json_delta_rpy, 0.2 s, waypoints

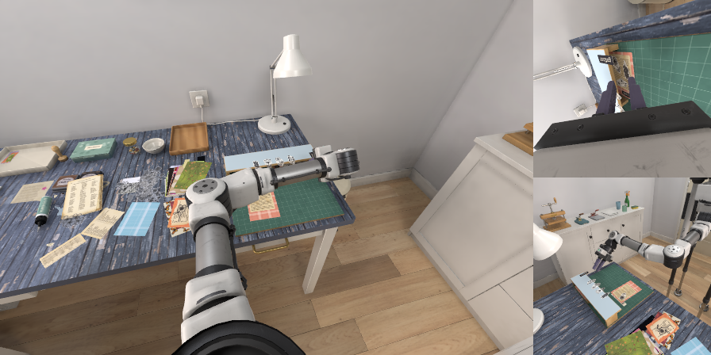R 794 -367 840, 74 -4 -67, -67 -1 -74, 22. Camera 248 -24 1380, 69 -21 -70, -29 -96 0

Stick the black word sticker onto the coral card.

{"arm": {"position": {"x": 0.8, "y": -31.9, "z": 5.8}, "rotation": {"roll": 1.6, "pitch": -7.2, "yaw": -1.6}}}
